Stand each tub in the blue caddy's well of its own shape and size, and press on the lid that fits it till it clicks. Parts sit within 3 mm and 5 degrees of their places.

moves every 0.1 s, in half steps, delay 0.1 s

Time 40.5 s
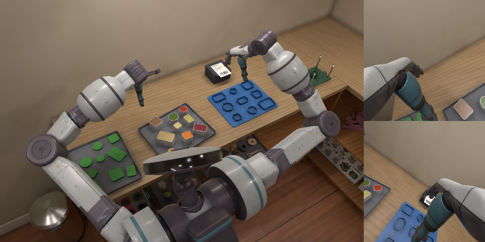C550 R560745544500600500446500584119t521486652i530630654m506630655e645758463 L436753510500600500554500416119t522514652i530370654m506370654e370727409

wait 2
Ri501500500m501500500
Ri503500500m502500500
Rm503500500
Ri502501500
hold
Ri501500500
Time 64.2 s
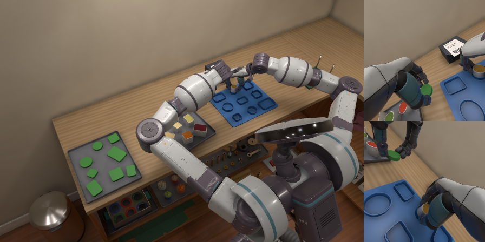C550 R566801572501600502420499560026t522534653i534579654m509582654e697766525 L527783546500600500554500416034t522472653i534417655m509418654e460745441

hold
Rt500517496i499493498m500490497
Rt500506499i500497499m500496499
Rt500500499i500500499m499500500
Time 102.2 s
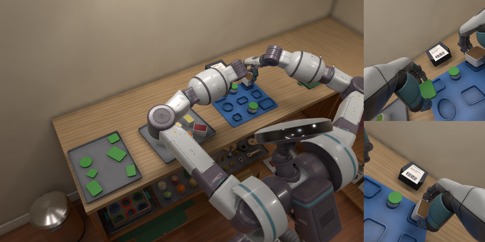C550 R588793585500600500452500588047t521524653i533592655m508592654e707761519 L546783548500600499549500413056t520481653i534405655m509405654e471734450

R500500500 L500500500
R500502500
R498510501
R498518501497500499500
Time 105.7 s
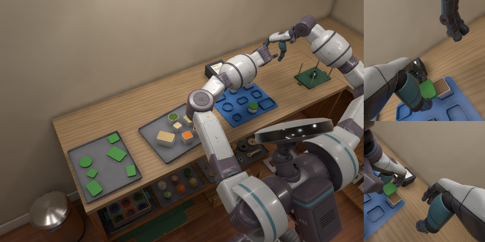C550 R624762598500600500426500567063t521517653i533600655m509600655e718755510 L585787580501600498550498413056t522481653i534405655m509405654e515737476

R563500521500492500500 L532508527503500501500
R548502517 L517510515
R527508509 L506510506
R508514502 L501512502
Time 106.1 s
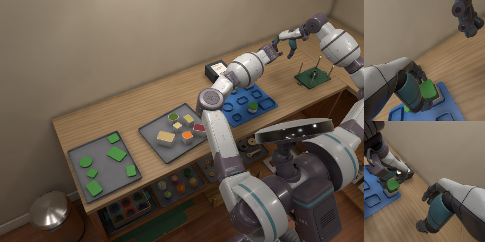C550 R634763602500600500423500564063t521517653i533599655m509600655e721755508 L590788585500600499550499413056t522481653i534405655m509405654e522739478

hold
R498504501 Lt499495500m500502500
hold
hold
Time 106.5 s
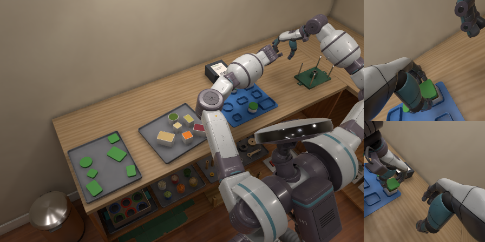C550 R635764602500600500424500564063t521517653i533600655m509600655e722756507 L590789585500600500550499413056t521481653i534405655m509405654e522740478

L503516501500504500500
L504530502500506500500e499510503
L504534502
L503526501500502500500
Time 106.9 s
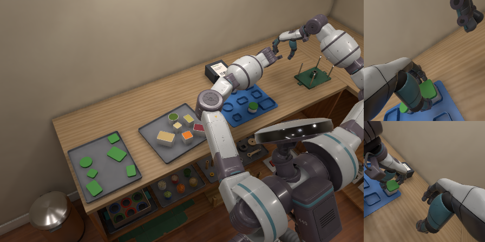C550 R635764602500600500424500564063t521517653i533600655m509600655e722755507 L590794585500600499548499412056t521481653i534405655m509405654e521741478

L502522499
L500518500
L500512500
R500500500
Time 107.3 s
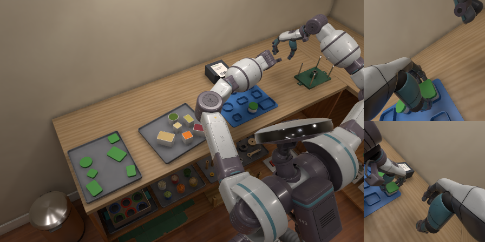C550 R635764602500600500424500564063t521517653i533600655m509600655e722755507 L590797585500600500547500412056t521481653i534405655m509405654e521743478

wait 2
Lt501488498i500506499m500506499
L500508500t502478497i500511499m499510498
L500512500t503469494i499515498m499514497
L500514500
L500518500i498515497m500515496
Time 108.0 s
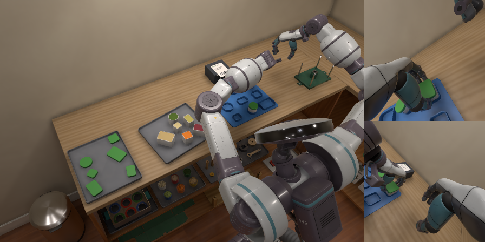C550 R635764601500600500424500564063t521517653i533600655m509600655e722755507 L590798585500600500547500412054t521480653i534406655m508406654e521744478

L501522502
L501522502
L500524500
L500526500
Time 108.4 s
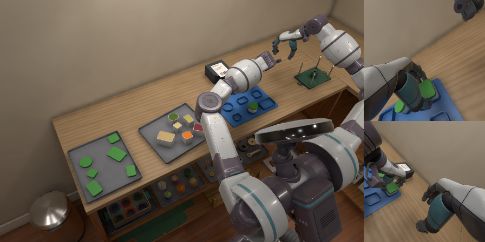C550 R635764601500600500424500564063t521517653i533599655m509600655e722755507 L590798585500600500547500412053t521480653i534406654m509406654e521744478

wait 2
L503518501t501484498i499508499m500507499
L503512501t500499500i500500501m500501500
L501508502t500501500i500499500m500499500
L500504500
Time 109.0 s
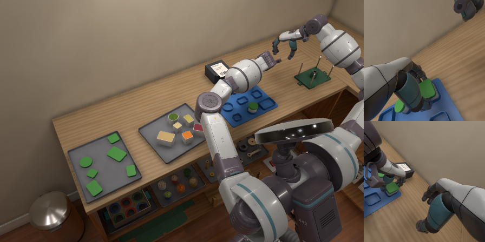C550 R635764602500600500424500564063t521517653i533600655m509600655e722755507 L590799585500600500547500412057t521482653i534405655m509405654e521745478

L500500500t501500500i500500499m500499500
L502498499t501500500i500499500m500499500
Lt500504500i500495500m500496500
Lm500495500
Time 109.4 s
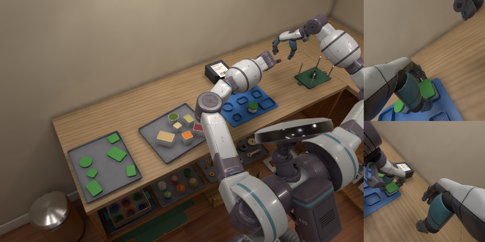C550 R635764602500600500424500564063t521517653i533600655m509600655e722755507 L590799585500600499547499412059t521483653i534404654m509403654e521745478

Lt500503500m500497500
R497502499t500501500i500499500m500498500 L500496500t500501500
R488502493t500504500i500498500 L500482500t500499500e502486499
R475500487t500501500i500499500 L496462498e497474495
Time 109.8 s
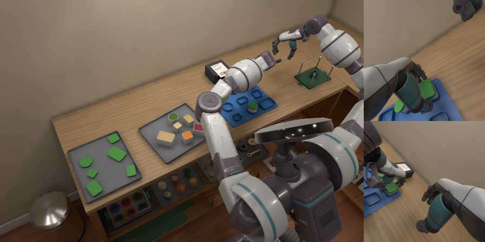C550 R634765601500600500424500564060t521518653i533599655m509598655e722755507 L590797585500600499547499412066t521486653i534400654m509400654e521743478

R467500481500498500500 L481440488e482462490
R459502476 L459426476500502500500
R446502471500498500500e493498507 L432440460
R435502465500498500500e487494513 L413460449500504500500
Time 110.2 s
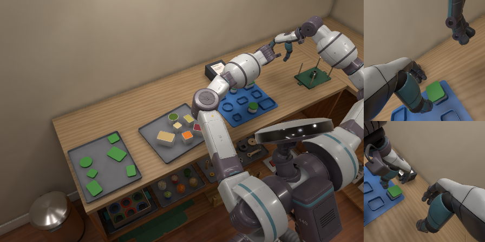C550 R625765596500600500423500564060t521518653i533598655m509598655e720755508 L583784580500600500547500411065t521485653i534400654m509400654e512736474

R429502462500496500500e482496516 L401482442
R429504462 L399494441497504499500
R430504461498496501500 L399498441e395502443
R432506460 L400502440497504499500e398500437
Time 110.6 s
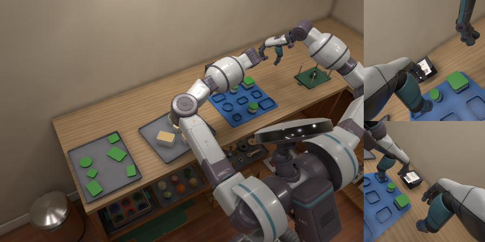C550 R610766588500600500421500562060t521518653i533598655m509598655e716755512 L562781568500600500544500410065t521485653i534400654m509400654e489735463

R430504461500498500500 L402502439e403504434
R429502462500496500500 L400500440497502499500e408506430
R429504462 L400502440497504499500e413508427
R431506463498498501500 L400502440e417504422
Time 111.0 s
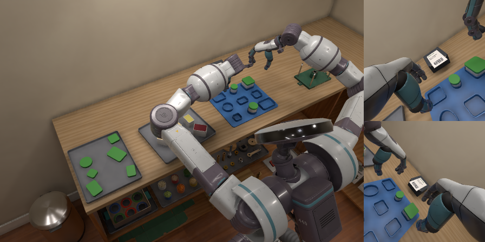C550 R595766580501600500420500560060t521518653i533598655m509598655e710755517 L541781555500600500541500409065t521485653i534400654m509400654e469736448

R430504461498496501500 L400502440497502499500e422506419
R430506461500496500500 L400502440497504499500e425514415
R428502461 L400498440e431514414
R430508461500498500500 L399504438498502501500e436512410
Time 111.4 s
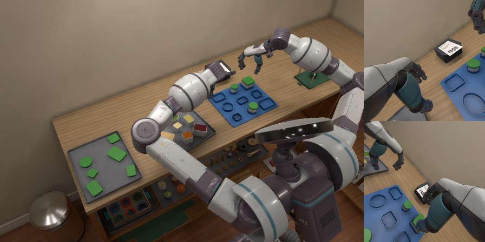C550 R580768571501600500419501558060t521518653i533598655m509598655e702755522 L519782541500600500539500408065t521485653i534400654m509400654e453738430

R431504463500496500500 L401500442500504500500e441510407
R430506461 L403500441e447510406
R429506462500496500500 L402500439497502499500
R428504461 L400498440498504501500
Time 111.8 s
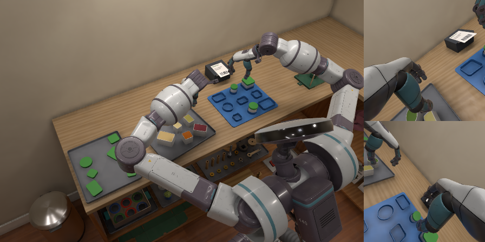C550 R565768563501600500417500556060t521518653i533598655m509598655e692754528 L498781529500600500537500407065t521485653i534400654m509400654e441740409

R430510461498496501500 L402506439e460518404
R431506463e447502524 L401500442500502500500e468514402
R431508463500498500500e446492520 L403500441499504498500e469514403
R430500461501496502500 L402494439500504500500e478508402
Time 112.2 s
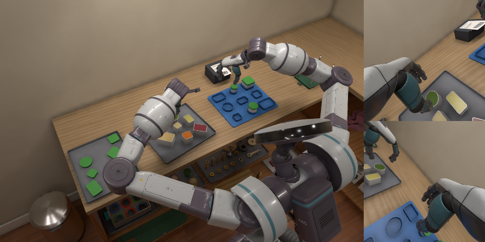C550 R550770555500600500416500555060t521518653i533598655m509598655e680754533 L477781516500600500534500406065t521485653i534400654m509400654e434744388

R431510459500496500500 L403502436e483516409
R430508461 L401500442500502500500e487512413
R429512462500498500500 L401504442497504499500e490516414
R430506464500496500500 L401500442500504500500e495512418
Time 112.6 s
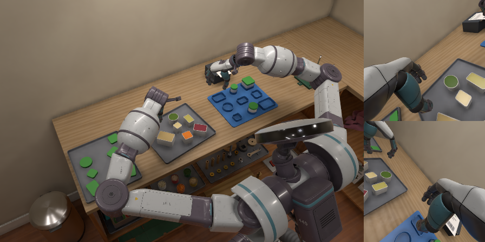C550 R535772546501600500415501553060t521518653i533598655m509598655e666754537 L456782503500600499532499405065t521485653i534400654m509400654e431747369

R430506461500496500500 L402500439500504500500e498510423
R432508460501496502500 L402498439
R430512461 L402502439500502500500
R430512464500498500500 L400500440500504500500
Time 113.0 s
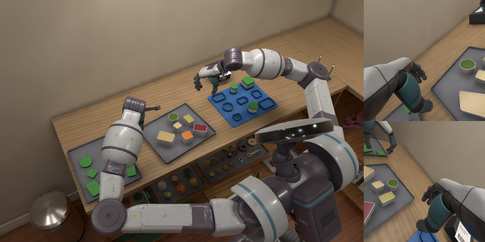C550 R520773538500600500414500551060t521518653i533598655m509598655e652754539 L435781490500600500530500405065t521485653i534400654m509400654e431750353

R429512462500496500500e432498505 L402502439e506506442
R431512463e436496503 L402500439500502500500e507502448
R433512462501498502500e435498501 L405498440498502501500e509504454
R433516462500496500500e431506499 L403500441498504501500e505508459
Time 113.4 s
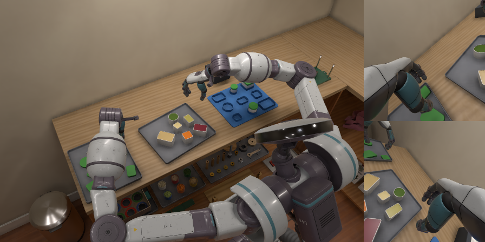C550 R505776530501600500413501549060t521518653i533598655m509598655e637753540 L414781477500600499527499404065t521485653i534400654m509400654e432751341

R431516463e431504496 L401502442e504506465
R431520463e435502494 L400504440500502500500e504506469
R431522463501498502500e436504493 L402508439500504500500e506506472
R437526464501496502500e441510493 L406516441e508506479
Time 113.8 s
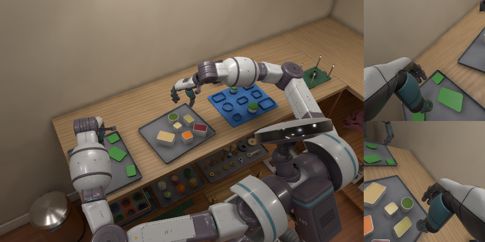C550 R490780522501600500412501547060t521518653i533598655m509598655e622754539 L393782464501600500524499403065t521485653i534400654m509400654e434753334

R446528471e450514492 L413534446500502500500
R456530479e460514492 L425552453498502501500
R470534483e476516496 L448564467499502503500
R485534491 L472564482
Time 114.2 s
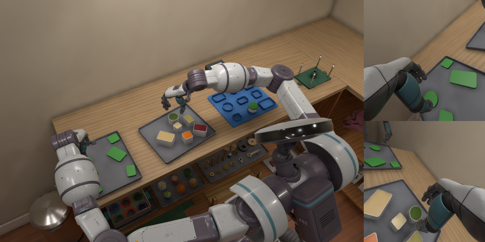C550 R480787516501600500411501546060t521518653i533598655m509598655e612757537 L377792454500600500523500403065t521485653i534400654m509400654e434755331

R496524498 L488550493
R500516500498498501500 L497532499
hold
L500504500
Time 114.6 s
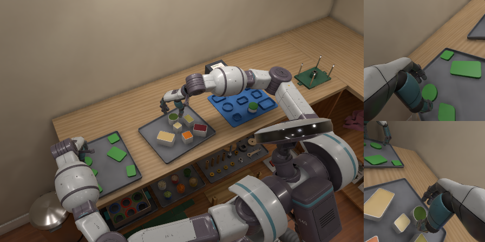C550 R480791516501600500411501546060t521518653i533598655m509598655e612759537 L375800454500600500523500403065t521485653i534400654m509400654e435757330

R502500499
hold
R500502500 L502502499
R498510501 L500510500500502500500
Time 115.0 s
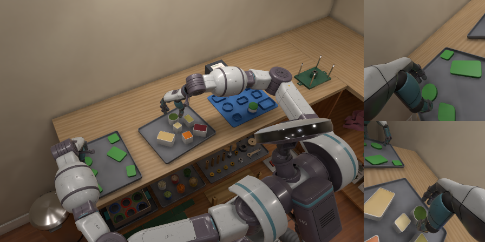C550 R480791516500600500411501546060t521518653i533598655m509598655e612759537 L375800454500600500523500403065t521485653i534400654m509400654e435757330

R497522499502500499500 L500520500
R499536498 L498526501502502499500
R500544500 L500526500
R501538502 L500522500500500500500
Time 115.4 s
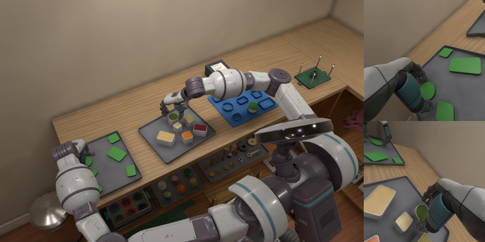C550 R479798516501600500411501546060t521518653i533598655m509598655e612763537 L375805454500600500521500402065t521485653i534400654m509400654e435758330

R500524500e504508500 L501516502
R501512497 L501508502
Lm500499501
Li500499501
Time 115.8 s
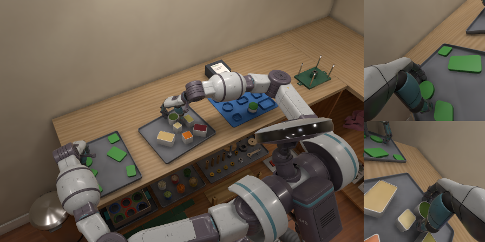C550 R480801516501600500411501546060t521518653i533598655m509598655e613764537 L375807454500600500522500402065t521485653i533400654m509399654e435758330

Lt501500500
Rt500501500i500498500m500498500 Lt501498500i500502500m500501500
Rt500505500i500494500m500495500 L500506500t500494500i500505500m500505500
Rt500508500i500491500m500492500 Lt500491500i500508500m500508500
Rt500510500i500490500m500490500 Lt500488500i500511500m500511500
Rt500511500m500497500 Lt500489500i500512500m500511500
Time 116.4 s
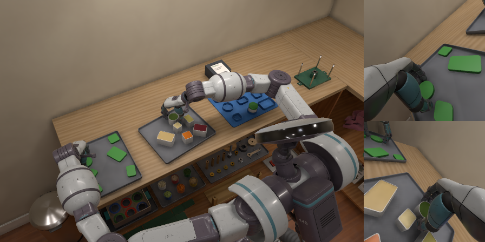C550 R480801516501600500411501546049t521523654i534591655m509592655e613764537 L376807454500600500522500402056t521481653i534403655m509405655e435758330

Rt500506499i500497499m500497499 Lt501500500i500500499m500501500
Rt502519496i499491498m500491497 Lt501496499i500499499m500501499
R498502501t503531491i498485496m500484494
Rt503534490i498483496m500483494
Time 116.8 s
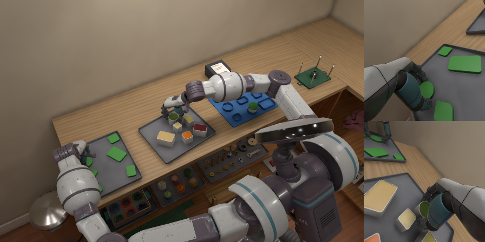C550 R480801516501600500411501546046t522525653i534590655m509592655e613764537 L376807454500600500521500402054t521480653i534405654m509407655e435758330

Rt503536490i498480495m499481494 Lt500495500i500502500m500503499
hold
hold
hold
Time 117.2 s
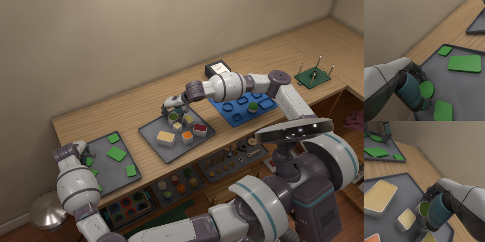C550 R479801516501600500411501546044t522525653i534589655m508591654e612764537 L376807454500600500522500402054t521480653i534405654m509407654e435758330

hold
R500498500 L500502500
R500486500 L500488500
R498470501 L500470500
R500446500 L504438502
R506428501e498462501 L513416506
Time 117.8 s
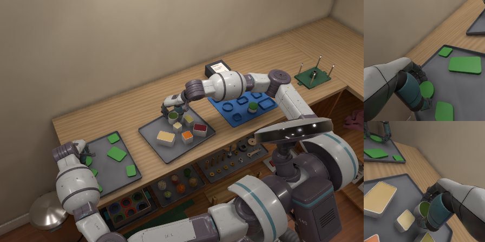C550 R479797516501600500411501546044t522525653i534589655m508591654e612762537 L375802454500600500521500402053t521480653i534406654m509407654e435757330

R528428511500502500500e522460505 L537412517
R555442519500504500500e549470509 L558420527
R575462525500506500500e572486513 L577438539
R588482530500506500500e583496511 L590460545e495486510
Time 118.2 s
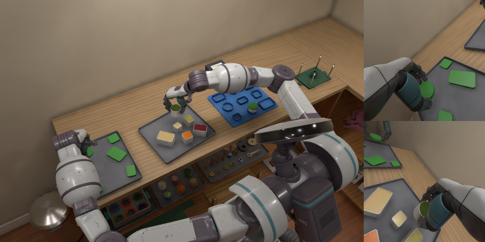C550 R487783518500600501412500547044t522525653i534589655m508591654e621755539 L384785458500600500522500402053t521480653i534406654m509407654e434754332

R590492530500506500500e589502510 L598480549e500488512
R589494529499506498500e589502505 L598492549e494492513
R591498527499506498500e591502501 L599500548e496496519
R590498530499506498500e593500498 L599500548
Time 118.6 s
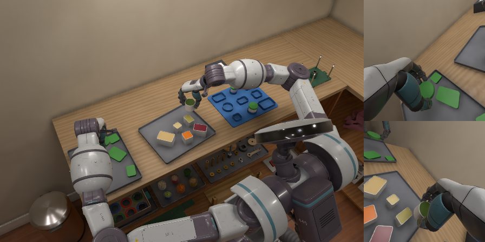C550 R507781525500600501414500551044t522525653i534589655m508591654e641756540 L405781468499600500522500402053t521480653i534406654m509407654e433752335

R592500529499506498500e591506494 L599500548
R592500529499506498500e591504490 L598500549
R590500530499506498500e593502486 L598500549
R590500530499506498500e592502481 L599500548
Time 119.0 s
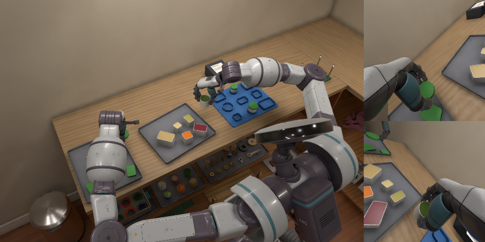C550 R526781531500600501417500555044t522525653i534589655m508591654e661757538 L426781478499600500522500402053t521480653i534406654m509407654e432751342

R589506529499506498500e590506478 L599500548
R589508529500506500500e594506473 L599498548
R582518528500506500500e586508471 L597500548
R573526525499506498500 L593498545
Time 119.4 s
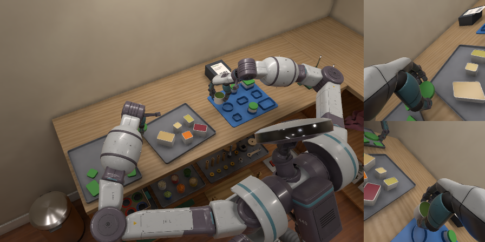C550 R546783538500600501419500559044t522525653i534589655m508591654e681758533 L448781489500600500522500402053t521480653i534406654m509407654e431749354

R547536515 L580498539
R526540507 L563502531
R508536502 L535510518
R500522500 L514516508
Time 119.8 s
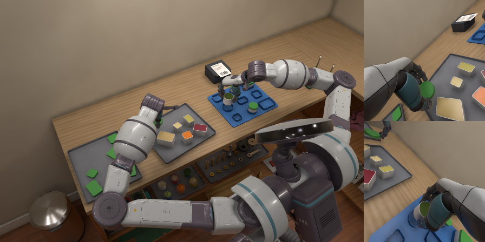C550 R555791541501600500420501561044t522525653i534589655m508591654e689762529 L464781497499600500521500402053t521480653i534406654m509407654e430748364

R499510498 L502512499
hold
L500500500
hold
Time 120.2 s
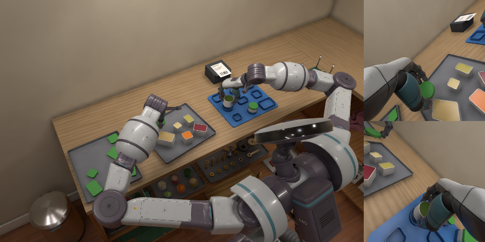C550 R555793541501600500420501561044t522525653i534589655m508591654e689762529 L464783497500600500522500402053t521480653i534406654m509407654e430749364

hold
hold
R502510499
R502522499
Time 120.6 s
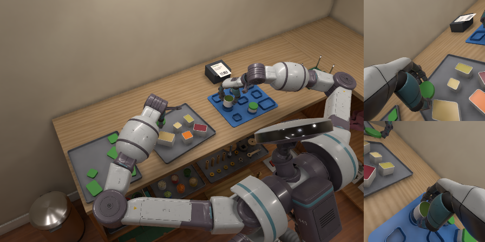C550 R555794541501600500420501561044t522525653i534589655m508591654e689762529 L464783497500600500521500402053t521480653i534406654m509407654e430749364

R502526499
R500526500
R500524500t502536489m501482494
R500520500e503500498
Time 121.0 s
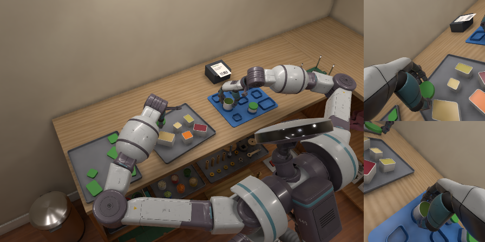C550 R555799541501600500420501561044t522525653i534589655m509591654e690765529 L465783497500600500521500402053t521480653i534406654m509407654e430749364

R500510500
hold
hold
hold
Rt501519496i498491498m500491498 L513500506
